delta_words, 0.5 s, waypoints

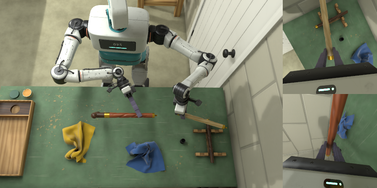R 30 1222 365, 47 30 -83, 0 94 34, 26. L 276 1233 371, 23 96 -16, -32 -8 -94, 24. Base. Camera 1413, 3 93 37, 100 -3 0

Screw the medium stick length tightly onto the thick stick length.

R up 1 tipleft 1 close 26 L left 74 up 13 near 8 tipnear 4 ccw 17 tipleft 4 close 24
